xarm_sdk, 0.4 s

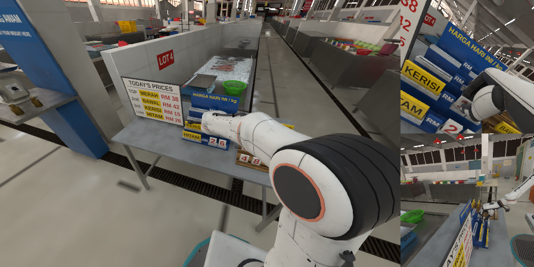R 655 314 100, 31 1 -95, 95 -1 31, 3, tips 21 54 177, 34 78 179, 10 79 178, -14 61 79, -31 59 72. Base. Head 20 42. Camera 20 186 637, 70 26 -67, 34 -94 0
arm.set_servo_cartesian([655.3, 313.6, 100.3, 162.0, -0.7, 89.6])
arm.set_gripper_position(21)
arm.move_thumb(21.4, 53.6, 176.7)
arm.move_index(34.3, 77.7, 178.5)
arm.move_middle(9.5, 78.8, 177.9)
arm.move_ring(-14.1, 61.4, 79.4)
arm.move_little(-31.3, 59.4, 72.1)
base.move(0.0, 0.0, 0.0)
head.move(20.1, 41.7)

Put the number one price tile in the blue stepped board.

arm.set_servo_cartesian([658.2, 313.6, 100.0, 161.8, -0.8, 89.6])
arm.set_gripper_position(0)
arm.move_thumb(22.4, 53.6, 176.7)
arm.move_index(34.4, 76.8, 178.6)
arm.move_middle(9.5, 77.8, 178.0)
arm.move_ring(-14.3, 61.8, 79.0)
arm.move_little(-30.8, 59.4, 72.1)
base.move(0.0, 0.1, 0.0)
head.move(19.9, 41.7)
